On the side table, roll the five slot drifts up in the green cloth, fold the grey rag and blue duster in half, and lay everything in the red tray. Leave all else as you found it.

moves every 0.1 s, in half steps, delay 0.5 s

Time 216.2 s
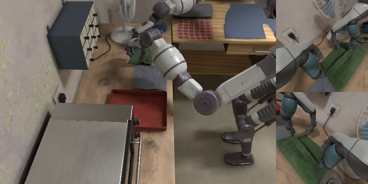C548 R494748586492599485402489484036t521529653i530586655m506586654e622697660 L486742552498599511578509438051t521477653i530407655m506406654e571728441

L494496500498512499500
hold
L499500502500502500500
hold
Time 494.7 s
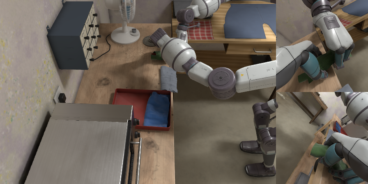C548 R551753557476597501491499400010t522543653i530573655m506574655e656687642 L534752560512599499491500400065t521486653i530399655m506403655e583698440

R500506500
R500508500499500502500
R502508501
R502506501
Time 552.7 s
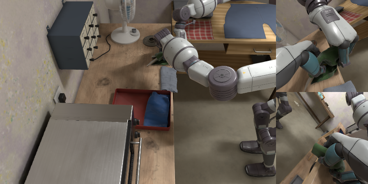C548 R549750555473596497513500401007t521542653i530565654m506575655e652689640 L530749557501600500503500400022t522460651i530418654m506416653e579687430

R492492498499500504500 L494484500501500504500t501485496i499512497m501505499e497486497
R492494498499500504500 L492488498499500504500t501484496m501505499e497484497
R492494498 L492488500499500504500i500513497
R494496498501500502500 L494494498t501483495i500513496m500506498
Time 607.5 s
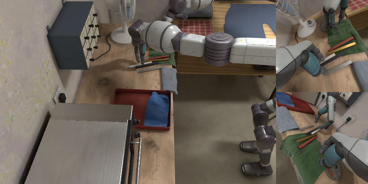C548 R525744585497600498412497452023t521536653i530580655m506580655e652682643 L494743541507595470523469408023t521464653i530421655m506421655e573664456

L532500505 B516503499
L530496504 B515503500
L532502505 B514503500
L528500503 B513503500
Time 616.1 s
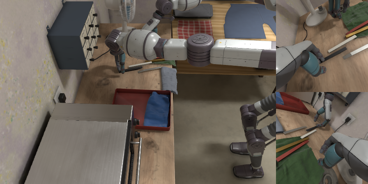C548 R506744583497600498412497452023t521536653i530580655m506580655e634682641 L464749528508595470523469408023t521464653i530420655m506421655e560671469

L500492500e497496495
L505486504e481490449
L510478503e471482417
L521476506
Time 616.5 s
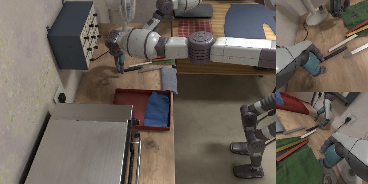C548 R506743583497600498412497452023t521536653i530580655m506580655e634682641 L463749528507595470523469408023t521464653i530420655m506421655e561671471

L534484513
L546492521
L554500523
L554502523
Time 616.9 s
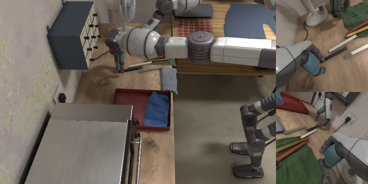C548 R506743583497600498412497452023t521536653i530580655m506580655e634682641 L464747528507595469523469408023t521464653i530420655m506421655e558669464

L554504523e494488461
L552504522e493488471
L552502522501502498500e497490474
L552504522e498494479
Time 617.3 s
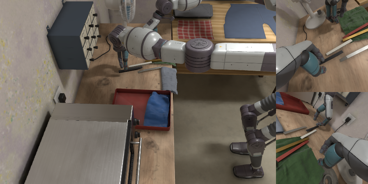C548 R506744583497600498412497452023t521536653i530580655m506580655e634682641 L472744531507595469523469408023t521464653i530420655m506421655e554666448

L544500520e498492485
L537502516e499494489
L528504512
L520502510
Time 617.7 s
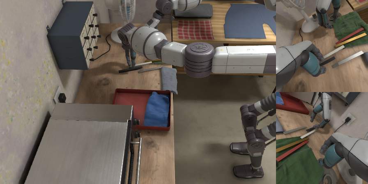C548 R506744583497600498412497452023t521536653i530580655m506580655e634682641 L483744536507595470523469408023t521464653i530420655m506421655e553664441

hold
hold
hold
L500502500
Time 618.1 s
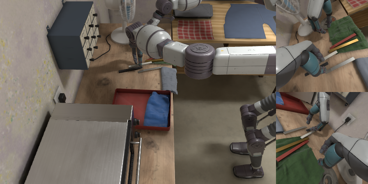C548 R506743583497600498412497452023t521536653i530580655m506580655e634682641 L491745540507595470522469408023t521464653i530420655m506421655e552663439

L502504501
L502506501
L500506500
L498506499
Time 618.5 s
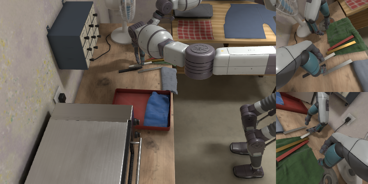C548 R506743583497600498412497452023t521536653i530580655m506580655e634682641 L494745541507595470522469408023t521464653i530420655m506421655e552662438

L500506500
L500506500
L500506500
L500506500
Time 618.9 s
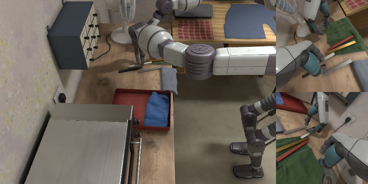C548 R506743583497600498412497452023t521536653i530580655m506580655e634682641 L494746541507595470522469408023t521464653i530420655m506421655e552663438

L500506500
L500506500
L500506500
L500506500
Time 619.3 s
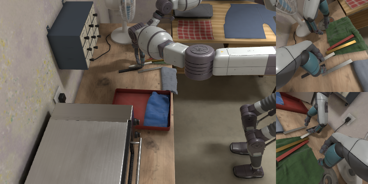C548 R506744583497600498412497452023t521536653i530580655m506580655e634682641 L494747541507595470522469408023t521464653i530420655m506421655e553664438

L501506498
L501506498
L498506499
L500500500i500499500
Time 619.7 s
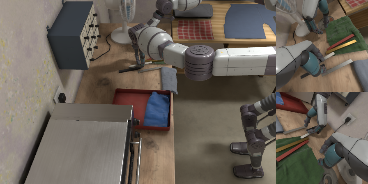C548 R506744583497600498412497452023t521536653i530580655m506580655e634682641 L494748541507595470522469408023t521464653i530420655m506421655e553665439

hold
hold
hold
hold
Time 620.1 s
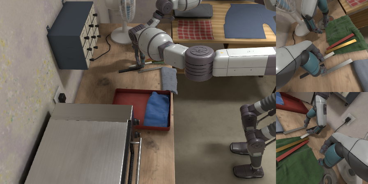C548 R506743583497600498412497452023t521536653i530580655m506580655e634682641 L494749541507595470522469408022t521464653i530422655m506421655e553665438

hold
L498500501
L496500501
L492502500
L488504499
L484504500
L479504501
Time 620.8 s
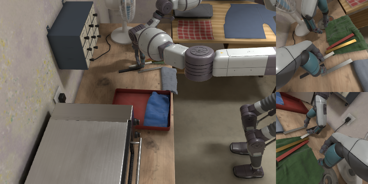C548 R506743583497600498412497452023t521536653i530580655m506580655e634682641 L494749541507595470522469408022t521464653i530421655m506421655e553665439

L477504500m500499500
L475504501
L475504501
L475506499i500498500
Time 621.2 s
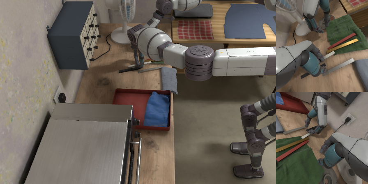C548 R506743583497600498412497452023t521536653i530580655m506580655e634682641 L492749541507595470522469408022t521464653i530422655m506422654e553666440

L475506499500500500500m500498500
L473504501m500498501
L471504500i501497501m500497501
L473504501i501497501
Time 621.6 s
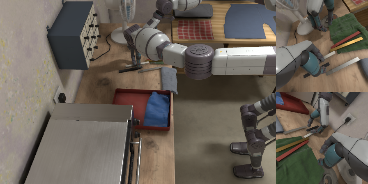C548 R506743583497600498412497452023t521536653i530580655m506580655e634682641 L487749541507595470522469408022t521464653i530422654m506422654e554668445

L475506499m499498501
L477506500
L481506501
L485506502i499497501m500498502
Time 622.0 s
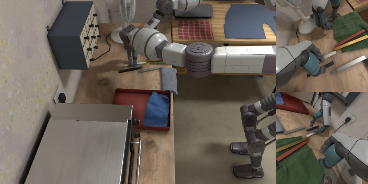C548 R506743583497600498412497452023t521536653i530580655m506580655e634682641 L481750541508595470522469407022t521464653i530422654m506421654e555670450

L489506501
hold
hold
L499504502
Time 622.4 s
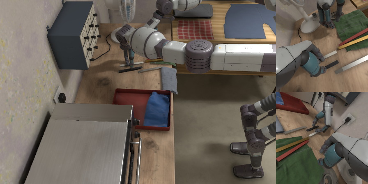C548 R506743583497600498412497452023t521536653i530580655m506580655e634682641 L477750541508595470522469407022t521464653i531421654m505421654e556671457

hold
Li500499500m500497500
L502496501
L506488500
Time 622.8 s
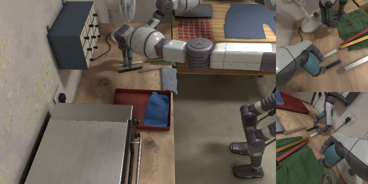C548 R506743583497600498412497452023t521536653i530580655m506580655e634682641 L475750541507595470522469407023t521464653i530420655m506421655e557671459

L513478497i500501499
L522472494i500502499m500501499
L537478487m500502500
L552488483500502500500i500501500m500502500
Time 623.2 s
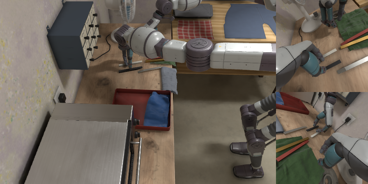C548 R506744583497600498412497452023t521536653i530580655m506580655e634682641 L475750541507595470522469408024t521464653i530419655m506420655e557671459

L559496481501504498500e490482421
L559496481e492480429
L559496481501502498500
L559498481501502498500
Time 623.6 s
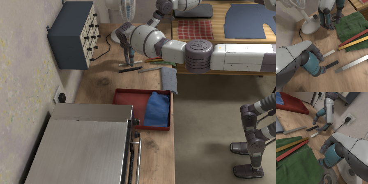C548 R506743583497600498412497452023t521536653i530580655m506580655e634682641 L480745540507595470522469408024t521464653i530420654m506420654e554668449

L560496479501502498500
L560500479501502498500e499488452
L552502483501502498500
L542506489
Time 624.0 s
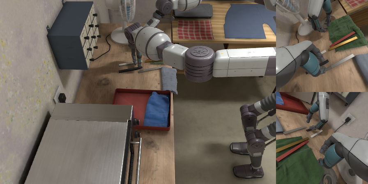C548 R506744583497600498412497452023t521536653i530580655m506580655e634683641 L492744535506595470520469407023t521464653i530421654m506421655e552664433

L531510494
L521512498
L511508499
L502504499
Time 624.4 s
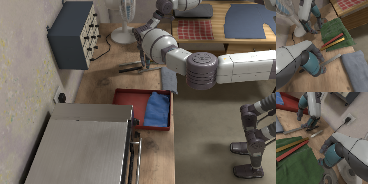C548 R506743583497600498412497452023t521536653i530580655m506580655e634682641 L504744531505595470519469407023t521464653i530421654m506421655e552662422

hold
hold
L501502498
L500504494498500499500
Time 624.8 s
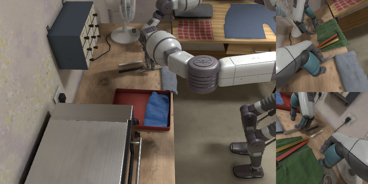C548 R506744583497600498412497452023t521536653i530580655m506580655e634682641 L509746530506595470518469407023t521464653i530421654m506421655e552662419

L500506492
L500504492500498500500
hold
hold
L500502500
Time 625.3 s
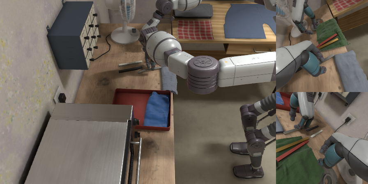C548 R506744583497600498412497452023t521536653i530580655m506580655e634682641 L509746529506595469518469407023t521464653i530421654m506421655e552662419

hold
hold
hold
hold
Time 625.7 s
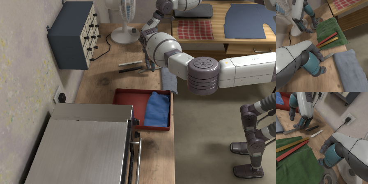C548 R506743583497600498412497452023t521536653i530580655m506580655e634682641 L509747528506595470519469407023t521464653i530421654m506421655e552663418

L500502500
L500506500
L500508500
L500506500
L500506500
L500506500
L500506500
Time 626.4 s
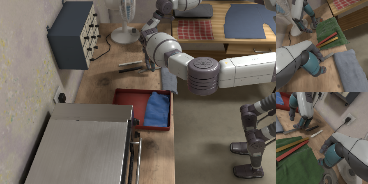C548 R506743583497600498412497452023t521536653i530580655m506580655e634682641 L509747528506595470519469407023t521464653i530421654m506421655e553663418

L499506502
L500506500
L500500500
hold
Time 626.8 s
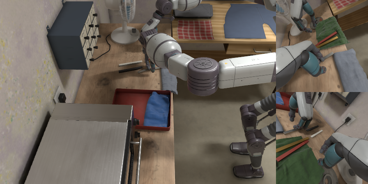C548 R506744583497600498412497452023t521536653i530580655m506580655e634682641 L509749528506595470519469407023t521464653i530421654m506421655e553664418

Lm500499500
hold
Lm500499500
hold
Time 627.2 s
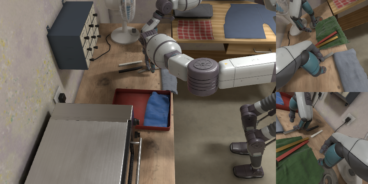C548 R506743583497600498412497452023t521536653i530580655m506580655e634682641 L509749528506595470519469407022t521464653i530422654m506422654e553664418

hold
L496500499
L492502498
L487504494
L481504493
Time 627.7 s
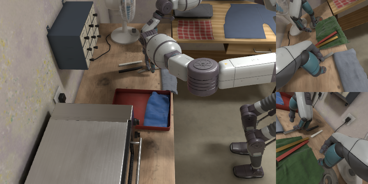C548 R506744583497600498412497452023t521536653i530580655m506580655e634682641 L509749528506595470519469407022t521464653i530421654m506421654e553664418

L474502491
L469502492
L467502491
L467502491m500498501
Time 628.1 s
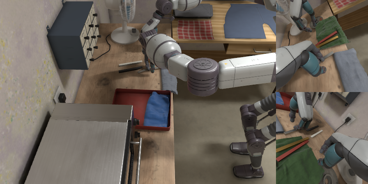C548 R506743583497600498412497452023t521536653i530580655m506580655e634682641 L508749528506595470519469407022t521464653i530421654m506421654e553665418

L468502489
L468502489i500499500
L470502490i500498501
L470500490m500501500
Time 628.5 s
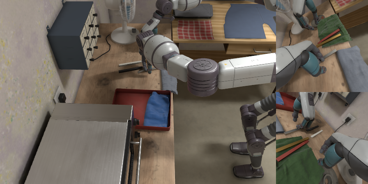C548 R506743583497600498412497452023t521536653i530580655m506580655e634682641 L503749527506595470519469407022t521464653i530422654m506422654e553666420

L470500490i501498501
L470502490i501500500
L470502488i500501500
L468502487
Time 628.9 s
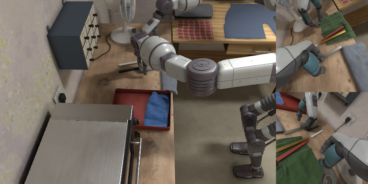C548 R506743583497600498412497452023t521536653i530580655m506580655e634682641 L496750524507595470519469407023t521464653i530422654m506420655e553668421

L468502487
L470504488
L471504486
L471504486
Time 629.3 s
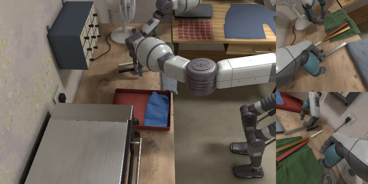C548 R506744583497600498412497452023t521536653i530580655m506580655e634682641 L489750522507595469519469407023t521464653i530420655m506421655e553669424

L468502487
L470502488
L474502489
L478502490
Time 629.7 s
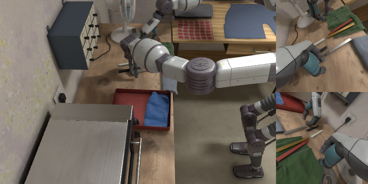C548 R506743583497600498412497452023t521536653i530580655m506580655e634682641 L483751520507595470519469407023t521464653i530421655m506421655e553671426

L483500493
L489502495
L493502496
hold
